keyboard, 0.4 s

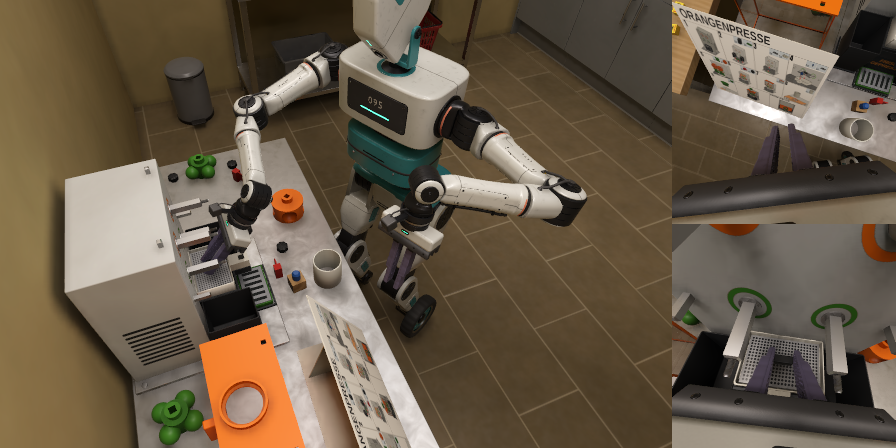R -341 1000 736, -58 78 -23, -37 0 93, 33. L 133 874 600, -17 97 -19, -73 1 68, 17. Base. Camera 1190, 0 75 66, 100 0 0

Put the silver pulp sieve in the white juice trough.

R> d2 r5 w1 z13 L> a4 f2 w3 z35
